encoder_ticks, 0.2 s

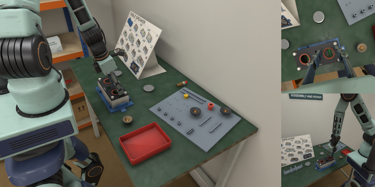R joints -69 34 -29 143 -47 -8 89, 314 195 91, 26 2 -97, 7 -100 0, 54. Torso joints 415. Base. Camera 119 -537 635, 31 72 -62, 91 -42 -3
1262,2431,1721,3680,1514,1961,3063,54,415,0,0,2048

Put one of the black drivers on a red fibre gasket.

1282,2412,1730,3683,1501,1974,3058,61,415,0,0,2048
